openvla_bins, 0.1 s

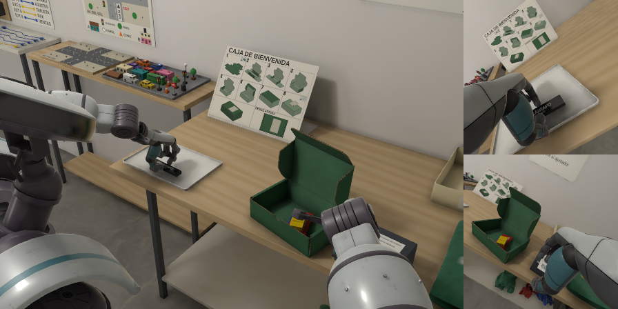R 257 200 1069, 2 70 72, 53 -62 58, 49, tips 21 23 153, 29 93 155, 5 93 155. L -227 42 1601, 3 84 54, -61 44 -66, 9, tips 24 -38 133, 26 -78 135, 9 -56 78. Base. Camera 898, -1 -85 -52

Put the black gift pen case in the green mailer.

128 128 128 128 128 128 105 128 128 128 128 128 128 128 128 128 128 127 128 128 128 128 0 128 128 128 128 128 128 128 128 128 128 128 128
